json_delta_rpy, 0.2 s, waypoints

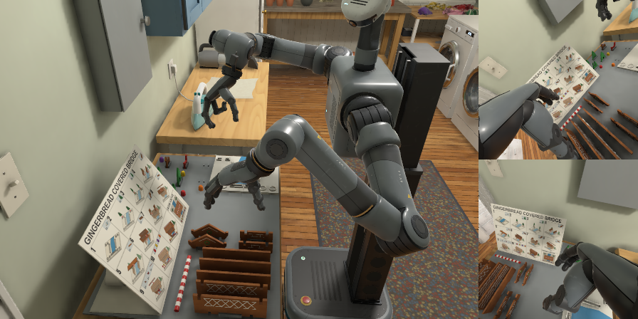R 488 112 1129, -28 45 -85, 94 -6 -34, 64, tips 17 6 124, 27 86 125, 6 87 125, -13 40 67. L 415 430 1083, -1 0 -100, -98 22 1, 96, tips 17 13 122, 29 -106 123, 6 -107 125, -18 -107 121. Base. Camera 347 1065 1638, 8 -82 -56, -100 -9 -1

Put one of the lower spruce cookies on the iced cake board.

{"right": {"position": {"x": -3.6, "y": 16.3, "z": 2.4}, "rotation": {"roll": 12.7, "pitch": 13.4, "yaw": -4.6}, "grip": 0.45, "thumb": {"thumb_x": 0.0, "thumb_y": 12.0, "thumb_z": 0.0}, "index": {"index_x": -1.0, "index_y": -11.0, "index_z": 0.0}, "middle": {"middle_x": 0.0, "middle_y": -12.0, "middle_z": 0.0}, "ring": {"ring_x": 0.1, "ring_y": 0.0, "ring_z": -0.1}}, "left": {"position": {"x": 36.1, "y": -37.0, "z": -21.6}, "rotation": {"roll": 0.0, "pitch": -0.6, "yaw": -8.4}, "thumb": {"thumb_x": 0.0, "thumb_y": -0.1, "thumb_z": 0.0}}}
